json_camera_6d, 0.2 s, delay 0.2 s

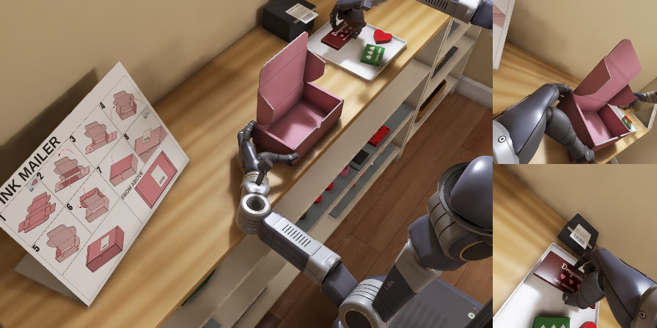R 285 -389 1516, -1 62 79, -78 -50 38, 36, tips 15 13 124, 15 82 125, 6 45 62, -10 43 56, -22 41 51. L 66 -58 1274, 64 -43 63, 74 57 -36, 96, tips 16 22 117, 21 -115 119, 4 -112 122, -13 -110 120, -29 -106 101. Base. Camera 1816, 1 -62 -79
{"right": {"position": [0.285, -0.389, 1.516], "rotation": [-0.629, 0.606, -0.487, -0.777, -0.501, 0.381], "gripper": 0.036, "thumb": [0.015, 0.013, 0.124], "index": [0.015, 0.082, 0.125], "middle": [0.006, 0.045, 0.062], "ring": [-0.010, 0.043, 0.056], "little": [-0.022, 0.041, 0.051]}, "left": {"position": [0.066, -0.058, 1.274], "rotation": [0.201, -0.701, -0.684, 0.741, 0.565, -0.362], "gripper": 0.096, "thumb": [0.016, 0.022, 0.117], "index": [0.021, -0.115, 0.119], "middle": [0.004, -0.112, 0.122], "ring": [-0.013, -0.110, 0.120], "little": [-0.029, -0.106, 0.101]}, "base": [0.000, 0.000, 0.000]}

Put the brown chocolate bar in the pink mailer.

{"right": {"position": [0.299, -0.317, 1.443], "rotation": [-0.629, 0.605, -0.488, -0.777, -0.499, 0.383], "gripper": 0.021, "thumb": [0.016, 0.027, 0.123], "index": [0.016, 0.068, 0.123], "middle": [0.006, 0.045, 0.062], "ring": [-0.010, 0.044, 0.055], "little": [-0.021, 0.041, 0.051]}, "left": {"position": [0.066, -0.058, 1.274], "rotation": [0.200, -0.703, -0.683, 0.741, 0.564, -0.364], "gripper": 0.096, "thumb": [0.014, 0.014, 0.120], "index": [0.021, -0.104, 0.123], "middle": [0.004, -0.110, 0.122], "ring": [-0.012, -0.104, 0.122], "little": [-0.028, -0.106, 0.101]}, "base": [0.000, 0.000, 0.000]}
